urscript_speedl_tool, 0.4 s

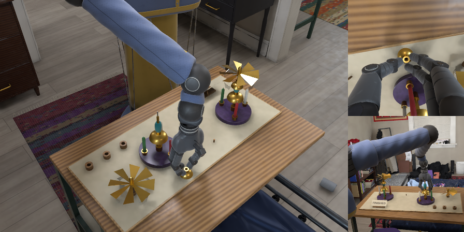R 41 958 750, -4 100 -4, -87 -5 -49, 7, tips 0 -18 175, 15 17 178, -15 7 177. Base. Camera 1800, 0 69 72, 100 0 0

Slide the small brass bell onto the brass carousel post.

speedl(in_tool([0.000, 0.000, 0.000, 0.00, 0.00, 0.00]), a=5)
rq_move(255)
set_thumb([0.000, 0.004, -0.001])
set_index([0.000, -0.004, 0.000])
set_middle([0.000, 0.000, 0.000])
set_base([0.000, 0.000, 0.000])
